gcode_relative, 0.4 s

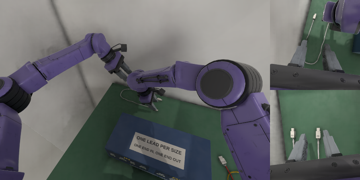R 537 -67 52, 6 -44 -89, -97 19 -16, 38. L 607 80 188, 2 -59 -81, -97 19 -16, 38. Base. Camera 129 6 612, 67 5 -74, 8 -100 0

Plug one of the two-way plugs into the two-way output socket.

T1 G91 G1 X0.4 Y1.1 Z-33.3 A0.4 B-0.3 C0.5 S22.1
